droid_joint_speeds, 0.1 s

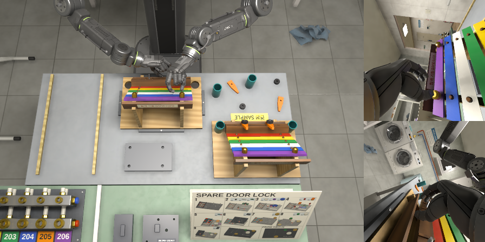R joints 22 34 -55 98 96 -36 -96, 415 15 81, 36 49 -79, -28 87 41, 30, tips 13 18 105, 20 61 105, 5 61 106, -8 34 56, -18 33 50. L joints 31 37 -48 115 7 -38 1, 569 67 246, 76 0 -65, -37 82 -44, 30, tips 13 -18 104, 20 -61 106, 5 -60 105, -9 -34 56, -18 -33 49. Torso joints 822. Base. Camera 1049 79 1246, -34 1 -94, 1 100 0

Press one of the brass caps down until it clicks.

[0.00, -0.04, 0.01, -0.09, 0.05, -0.02, -0.09, 0.63, 0.000, 0.000, 0.000, 0.000, 0.000, 0.000, 0.000, 0.000, 0.000, 0.000, 0.000, 0.000, 0.000, 0.000, 0.000, 0.00, 0.00, 0.00, 0.00, 0.00, 0.00, 0.00, 0.63, 0.000, 0.000, 0.000, 0.000, 0.000, 0.000, 0.000, 0.000, 0.000, 0.000, 0.000, 0.000, 0.000, 0.000, 0.000, 0.000, 0.000, 0.000, 0.00]
